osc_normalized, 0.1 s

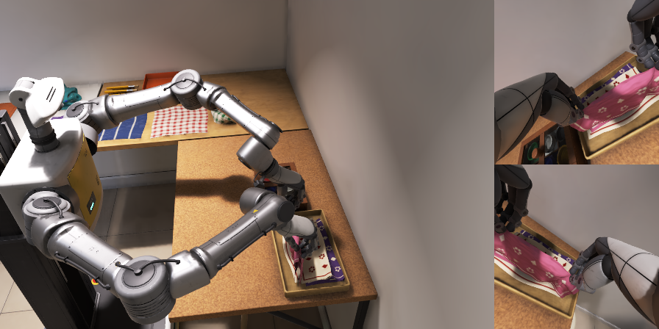R 736 -272 912, 2 0 -100, 100 -2 2, 0, tips 18 46 132, 25 61 134, 6 62 134, -11 59 131. L 747 -98 909, 2 0 -100, -100 2 -2, 0, tips 18 -47 133, 25 -60 135, 6 -58 134, -11 -54 131. Base. Camera 543 -986 1805, 6 78 -63, 99 -11 -4

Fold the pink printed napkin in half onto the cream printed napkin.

[0.009, 0.000, -0.014, 0.000, 0.000, 0.000, 1.00, 0.000, 0.000, 0.000, 0.000, 0.000, 0.000, 0.000, 0.000, 0.000, 0.000, 0.000, 0.000, 0.005, 0.000, -0.014, 0.000, 0.000, 0.000, 1.00, 0.000, 0.000, 0.000, 0.000, 0.000, 0.000, 0.000, 0.000, 0.000, 0.000, 0.000, 0.000, 0.000, 0.000, 0.000]
